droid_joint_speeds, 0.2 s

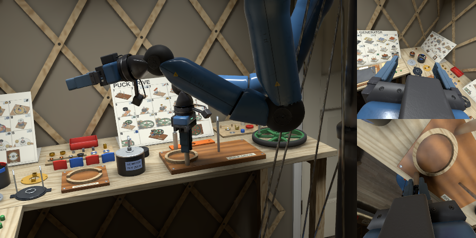R joints -33 15 80 0 -95 15, 455 32 83, 0 0 -100, 32 -95 0, 16. L joints 25 -17 137 1 -42 -1, 480 403 382, 89 41 -20, 42 -91 0, 94. Torso joints 834. Base. Camera -379 986 531, 65 -72 -26, -75 -66 -7

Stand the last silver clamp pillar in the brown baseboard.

[0.00, 0.01, 0.00, 0.00, -0.01, 0.00, 0.68, 0.00, 0.00, 0.00, 0.00, 0.00, 0.00, 0.00, 0.000, 0.000, 0.000, 0.00]
